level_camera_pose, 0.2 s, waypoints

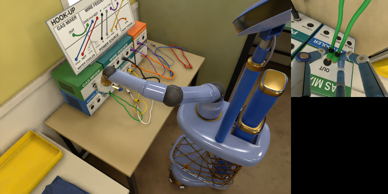R -298 903 812, -39 87 31, -62 1 -79, 19, tips 0 -39 148, 8 3 142, -1 5 140. Base. Camera 1911, -3 76 64, 100 4 0
R426726453461587531438501421019t500500500i500500500m500500500 B500500500

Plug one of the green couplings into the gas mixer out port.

R423726454461587531439500421018t500542480i476479477m521479474
